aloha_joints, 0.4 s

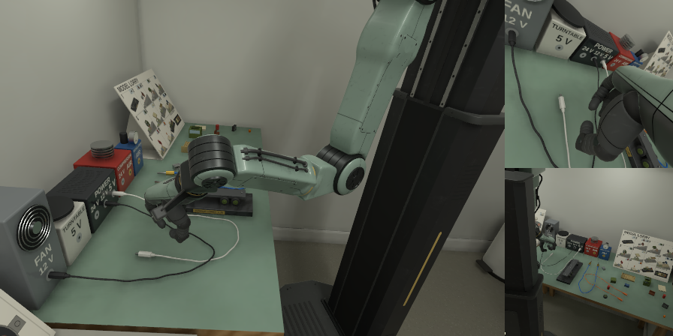R joints -18 4 107 -40 -100 62, 532 14 833, -5 -8 -100, 55 -83 4, 12, tips 22 35 129, 24 78 131, 8 53 90, -13 48 79. Torso joints 660. Base. Camera 524 531 1263, -28 -85 -46, -96 27 9
[-0.315, 0.074, 1.862, -0.690, -1.753, 1.074, 0.10, 0.022, 0.035, 0.129, 0.024, 0.078, 0.131, 0.008, 0.053, 0.090, -0.013, 0.048, 0.079, 0.660, 0.000, 0.000, 0.000]

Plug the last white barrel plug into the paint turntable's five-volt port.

[-0.385, 0.072, 1.797, -0.768, -1.818, 1.709, 0.10, 0.022, 0.035, 0.129, 0.023, 0.078, 0.131, 0.008, 0.053, 0.090, -0.013, 0.048, 0.079, 0.661, 0.000, 0.000, 0.000]
